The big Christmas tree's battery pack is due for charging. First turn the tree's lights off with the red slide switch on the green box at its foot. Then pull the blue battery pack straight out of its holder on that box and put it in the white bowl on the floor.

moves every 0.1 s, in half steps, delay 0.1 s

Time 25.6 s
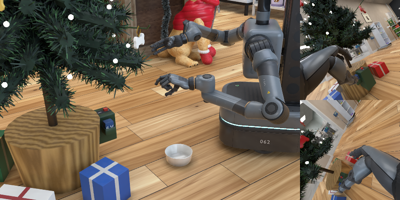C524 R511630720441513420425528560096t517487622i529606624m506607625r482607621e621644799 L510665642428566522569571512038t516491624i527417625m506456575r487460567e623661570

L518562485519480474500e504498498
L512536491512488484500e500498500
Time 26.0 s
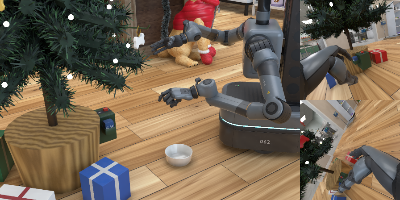C524 R511630720441513420425528560096t517487622i529606624m506607625r482607621e621644799 L514679638439575525578552535038t516491624i527417625m506456575r487460567e625661570

hold
hold
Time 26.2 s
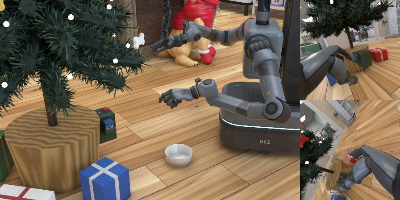C524 R511630720441513420425528560096t517487622i529606624m506607625r482607621e621644799 L514680638439576524578551535038t516491624i527417625m506456575r487460567e624661570

L480498502
L459498507
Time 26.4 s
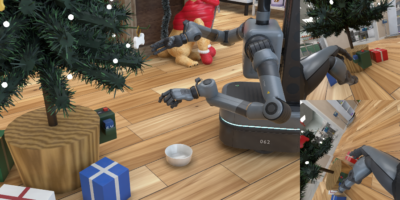C524 R511630720441513420425528560096t517487622i529606624m506607625r482607621e621644799 L514680638439576524578551535038t516491624i527417625m506456575r487460567e624661570

L436496511e438516515
L416494514e422516520
